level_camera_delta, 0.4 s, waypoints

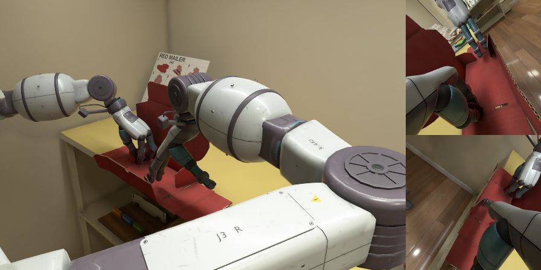R -44 457 726, 32 91 -24, -65 40 64, 119, tips 19 -37 140, 37 179 117, 5 191 124. L -204 503 980, 9 99 13, -87 2 49, 0, tips 20 -45 153, 30 -62 154, 5 -67 154. Base. Camera 1377, 0 40 92, 100 0 0

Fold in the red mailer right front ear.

R484498499502499498500t500500500i503497505m501499501 L499511501500500501500t502488497i500506498m500503499 B500500500
